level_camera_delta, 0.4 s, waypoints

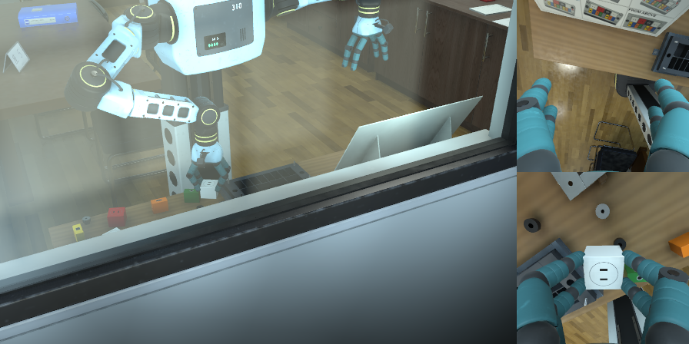R -161 874 1429, -1 100 0, -99 -1 12, 38, tips 19 -26 130, 19 28 131, -19 28 131, -19 -26 130. L 303 628 1721, 0 100 0, -81 0 -59, 112, tips 19 66 131, 19 -66 131, -19 -66 131, -19 66 131. Base. Camera 966, -1 51 86, 100 3 0

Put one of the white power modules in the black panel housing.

R626497557500560499485t500533485i500450469m500451469r500547470 L500500501500500500500 B500500500
